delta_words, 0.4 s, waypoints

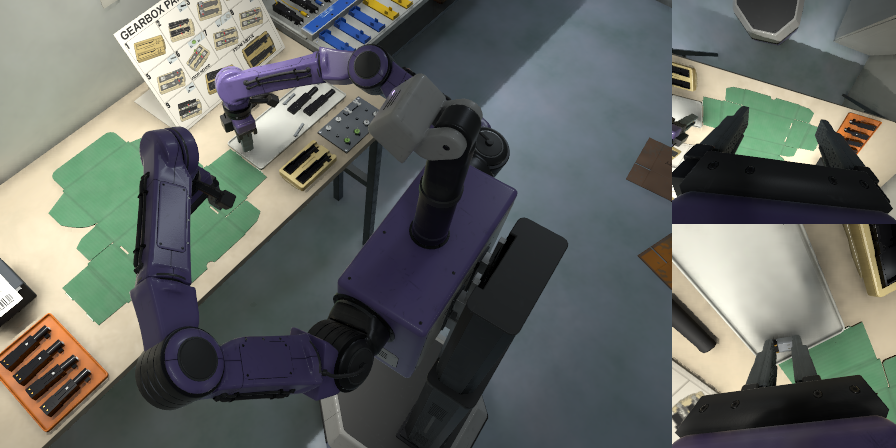R -241 1232 967, 0 100 0, 46 0 -89, 24. L -261 950 560, 0 100 0, -57 0 -82, 94. Base. Camera 1260, 0 86 50, 100 0 0

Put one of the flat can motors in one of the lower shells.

R right 3 up 8 near 2 ccw 3 close 3 L right 0 B500500500
